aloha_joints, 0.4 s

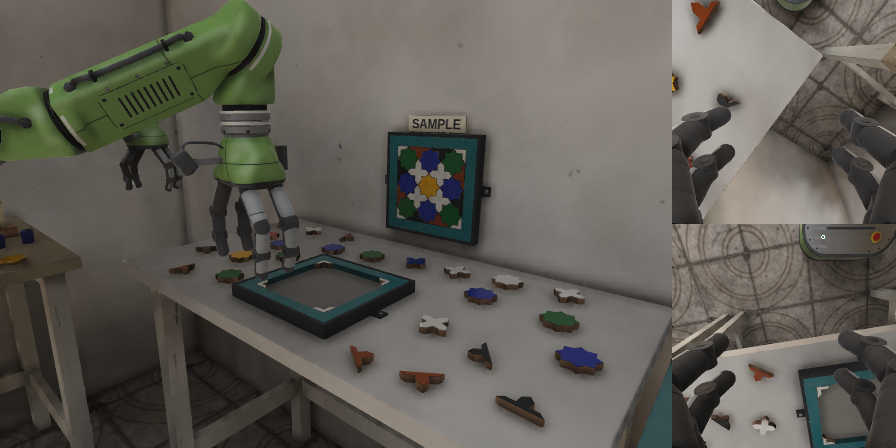R joints 21 -33 64 82 119 149 6, 383 -314 182, 0 0 -100, -3 100 0, 90, tips 18 -53 147, 18 53 147, -18 53 147, -18 -53 147. L joints 22 -17 56 75 62 -150 -7, 431 343 182, 1 1 -100, -68 73 0, 89, tips 18 53 147, 18 -52 147, -18 -52 147, -18 52 147. Torso joints 846. Base. Camera 146 -815 362, 57 78 -25, 80 -60 -1
[0.392, -0.298, 0.972, 1.317, 1.079, -2.621, -0.128, 0.71, 0.018, 0.053, 0.147, 0.018, -0.052, 0.147, -0.018, -0.052, 0.147, -0.018, 0.052, 0.147, 0.366, -0.568, 1.116, 1.430, 2.074, 2.603, 0.112, 0.71, 0.018, -0.053, 0.147, 0.018, 0.053, 0.147, -0.018, 0.053, 0.147, -0.018, -0.053, 0.147, 0.846, 0.000, 0.000, 0.000]

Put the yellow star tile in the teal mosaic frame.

[0.367, -0.436, 0.988, 1.435, 1.074, -2.616, -0.802, 0.71, 0.018, 0.053, 0.147, 0.018, -0.053, 0.147, -0.018, -0.053, 0.147, -0.018, 0.053, 0.147, 0.346, -0.503, 1.075, 1.391, 2.100, 2.571, 0.149, 0.71, 0.018, -0.053, 0.147, 0.018, 0.053, 0.147, -0.018, 0.053, 0.147, -0.018, -0.053, 0.147, 0.845, 0.000, 0.000, 0.000]
